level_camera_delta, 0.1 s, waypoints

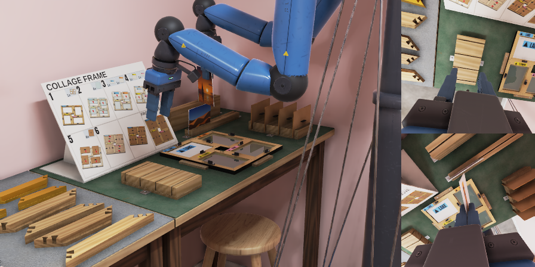R 21 394 1908, 5 100 6, 84 -7 54, 5. L -116 408 1486, -16 98 12, 60 0 80, 44. Base. Camera 614, 0 30 95, 100 1 0

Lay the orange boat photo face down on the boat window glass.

R534536445499569493495 L500500500498500500500 B500500500
